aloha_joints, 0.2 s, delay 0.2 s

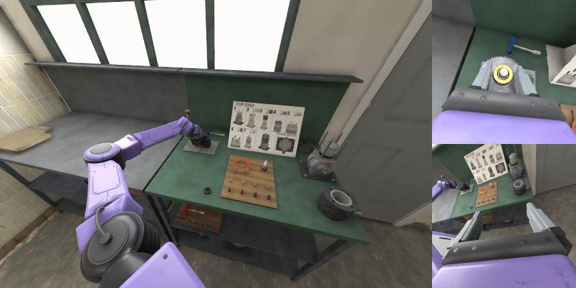R joints 145 111 96 139 97 95 -10, 315 -277 397, 66 56 -50, 53 -82 -21, 94. L joints 99 86 74 82 46 45 33, 590 671 125, 68 40 -61, 51 -86 0, 50. Torso joints 679. Head 43 38. Camera 114 59 608, 58 54 -61, 68 -73 0
[1.728, 1.505, 1.285, 1.434, 0.798, 0.781, 0.580, 0.53, 2.537, 1.937, 1.683, 2.434, 1.692, 1.666, -0.177, 1.00, 0.679, 0.749, 0.655]

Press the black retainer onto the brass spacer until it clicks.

[1.780, 1.646, 1.322, 1.643, 0.734, 0.898, 0.532, 0.53, 2.538, 1.938, 1.684, 2.434, 1.693, 1.667, -0.177, 1.00, 0.679, 0.747, 0.655]
